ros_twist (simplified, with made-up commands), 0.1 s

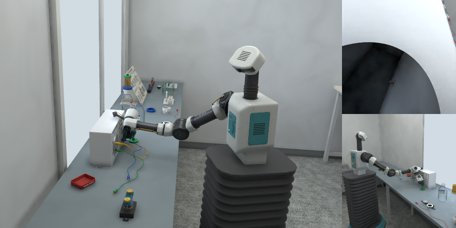R 536 -597 32, 28 8 -96, -30 -94 -17, 3, tips 18 33 106, 18 59 108, 6 45 63, -10 43 56, -22 42 51. Base. Camera 687 1400 896, -21 -93 -32, -98 20 5

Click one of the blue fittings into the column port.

twist: {linear: {x: 0.000, y: 0.000, z: 0.000}, angular: {x: 0.00, y: 0.00, z: 0.00}}
gripper: {position: 0.012}
thumb: {thumb_x: -0.010, thumb_y: -0.013, thumb_z: -0.001}
index: {index_x: -0.003, index_y: 0.010, index_z: -0.001}
middle: {middle_x: 0.000, middle_y: -0.010, middle_z: 0.040}
ring: {ring_x: 0.000, ring_y: -0.010, ring_z: 0.030}
little: {little_x: 0.000, little_y: 0.010, little_z: 0.020}
cmd_vel: {linear: {x: 0.000, y: 0.000}, angular: {z: 0.00}}
